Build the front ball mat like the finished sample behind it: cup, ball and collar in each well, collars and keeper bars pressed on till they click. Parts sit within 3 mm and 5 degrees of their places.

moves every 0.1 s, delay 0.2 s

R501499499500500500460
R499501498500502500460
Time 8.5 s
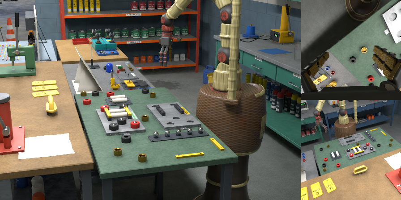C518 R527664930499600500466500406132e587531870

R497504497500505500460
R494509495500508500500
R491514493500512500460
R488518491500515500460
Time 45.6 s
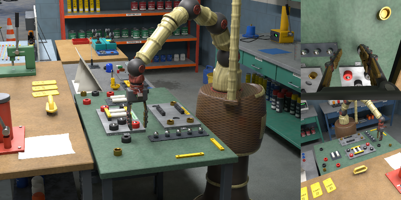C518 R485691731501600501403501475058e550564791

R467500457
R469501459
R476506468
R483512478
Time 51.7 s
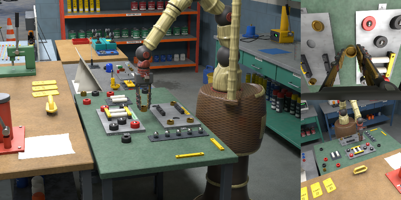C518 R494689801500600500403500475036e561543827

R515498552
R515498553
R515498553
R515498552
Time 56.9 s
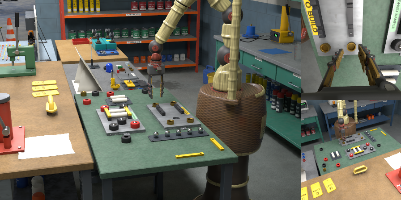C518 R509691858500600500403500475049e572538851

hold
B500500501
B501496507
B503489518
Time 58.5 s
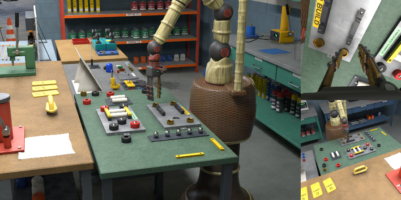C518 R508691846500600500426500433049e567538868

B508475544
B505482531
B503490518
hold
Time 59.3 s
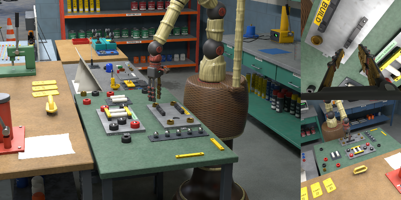C518 R509691842500600500438500421049e563538875

R494498507500501500509
R486498512
R476499518500501500500
R469499524500502500500
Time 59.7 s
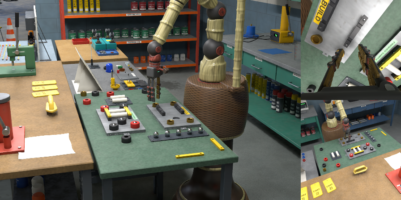C518 R508691843500600500438500422049e562538875

R463499528500503500500
R460498531500504500500
R458498532500504501500
R458498532500503501500
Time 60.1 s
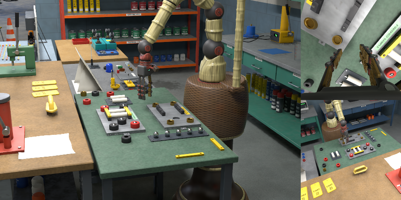C518 R495691852500600500436500423058e555540878

R458498532501503501500
R457498532501503501500
R457498532501503501500
R458498532500503501500
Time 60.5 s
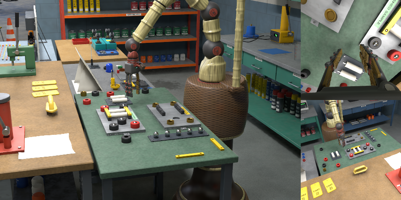C518 R474691866501600500432500427058e545544883

R458498532500504501500
R457498532501504501500
R458498532501503501500
R458498531501503501500
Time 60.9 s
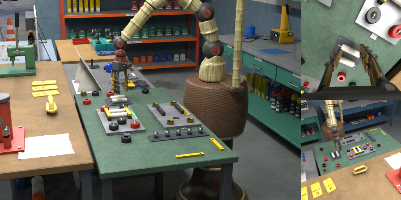C518 R456691880500600499428500431058e534549888

R458498531500503501500
R458498531500503501500
R458498531501503501500
R458498531501503501500
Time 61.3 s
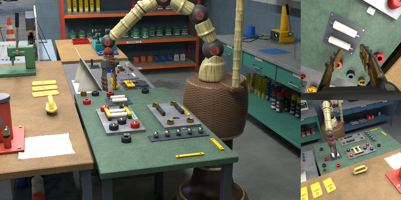C518 R439691892500600500425500433058e523556894

R458498530500503501500
R458498530500503501500
R458498530501504501500
R459499530501504501500
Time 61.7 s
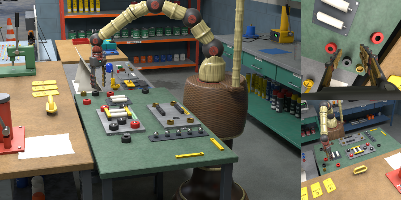C518 R418691906501600499422500437058e511567901

R458500530501503501500
R460503529500503501500
R470508522500503501500
R481513514
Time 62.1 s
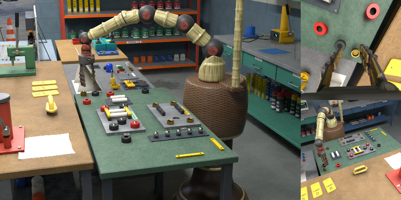C518 R400691920501600500419501441058e500582907

R492511506
R499508501
hold
hold
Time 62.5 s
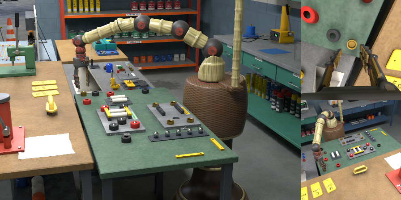C518 R392697925501600500418500443058e493597911

hold
R502499499
hold
hold
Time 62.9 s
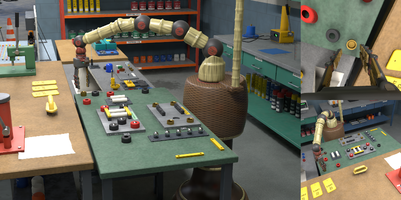C518 R392697925500600500418500443058e493597911

hold
R503498497
hold
hold
hold
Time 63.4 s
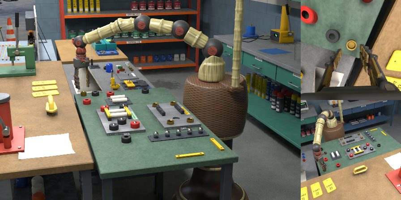C518 R392698925500600500418500443058e493597911

R504500495
R505503492
R504507493
R502510497
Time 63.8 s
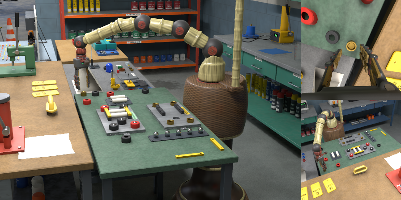C518 R393698924500600500418500443058e493596911

R502512499
R502512499500500500486
R502509499
R502505499
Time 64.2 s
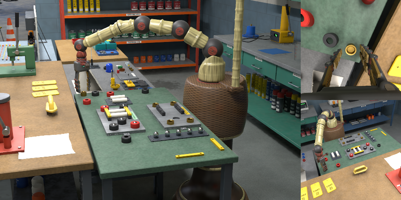C518 R393703922500600500418500443058e493598910

hold
hold
R502498500500500501482
hold
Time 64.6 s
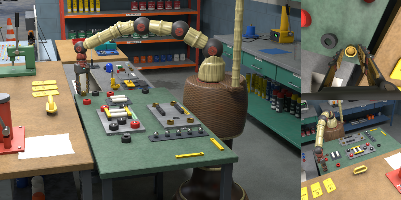C518 R393706922500600500418500443045e492600910

hold
hold
hold
hold
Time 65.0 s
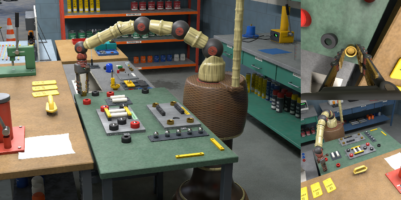C518 R393706922500600500418500443036e492599910

hold
hold
R501489499
R502479498
R506466496500501500500
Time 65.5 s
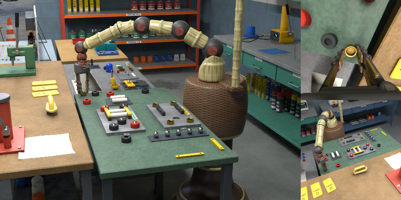C518 R393706922500600500418500443036e492599910

R514461491500502500500
R525465480500502500500
R537475470500503499500
R543486465500503499500
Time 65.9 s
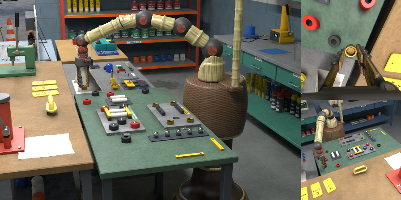C518 R397693920499600500417499445036e496590909

R544493465500503499500
R544498464500503499500
R544498465500503499500
R545497465500503499500
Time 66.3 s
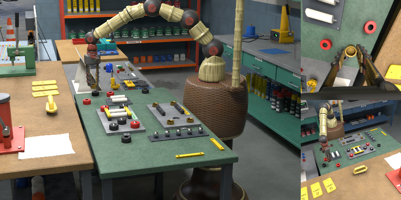C518 R412689907499600500415499448036e507571902

R545497464500503499500
R545498464499503499500
R545498464499503499500
R545498465500503500500
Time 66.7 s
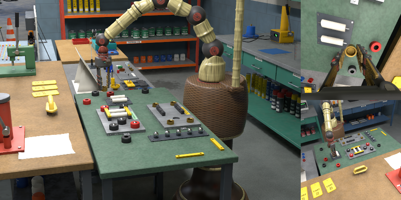C518 R433689890499600501412500452036e519560894

R544498465500503500500
R544498465
R544498465499503499500
R544498465499503499500
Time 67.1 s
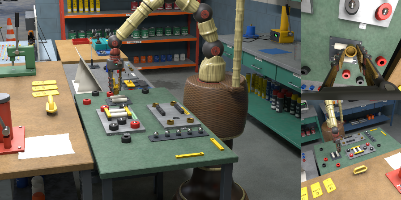C518 R452689875499600501410499456036e530551887

R544499465500503499500
R544498465500503499500
R544498466499503499500
R544498466499503499500
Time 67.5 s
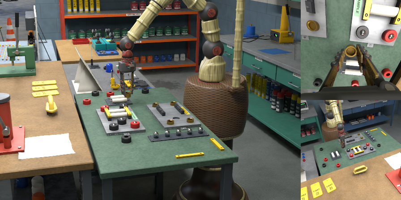C518 R470689860499600501408500460036e541545881

R544498466499503499500
R543498466499503500500
R543499466499503500500
R543498466499503499500
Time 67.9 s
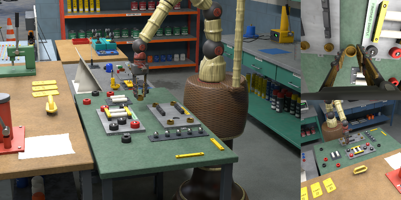C518 R489689845499600501407500464036e552541876

R543498465499503499500
R543498465499503499500
R544498466500503499500
R544499466500503499500
